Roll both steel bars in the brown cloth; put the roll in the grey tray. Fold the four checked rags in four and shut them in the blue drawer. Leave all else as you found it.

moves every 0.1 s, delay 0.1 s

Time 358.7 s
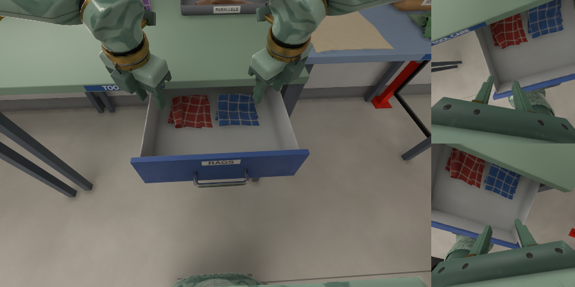C556 R532584341498598517580491559050e591504298 L465584334500598518587509451040e406508289 E497556

R506477491497483497500 L484476489496517502500
R507477491497484497500 L484477489496517502500
R507477492497484497500 L484477489497517503500
R507478493497484497500 L485478490497516503500
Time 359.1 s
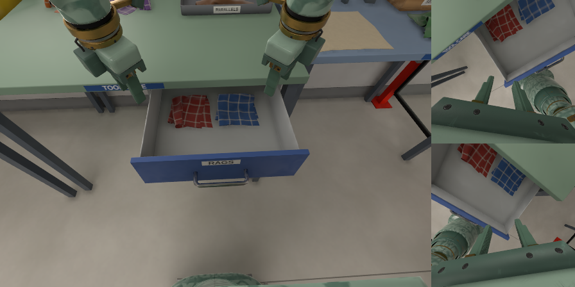C556 R535574337499599513562491578050e594499294 L459574329500599512571508430040e400503283 E497556

R505482493497487498500 L488482492497513502500
R504487495498491499500 L492488494498509501500
R502493498 L496494497
L498497499
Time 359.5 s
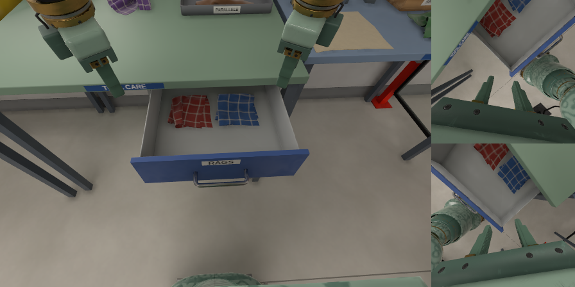C556 R537567335499600509546492589050e595496291 L453567326500600509556508417040e396499278 E497556

L499499500500500500500
R500500499
hold
B501503500
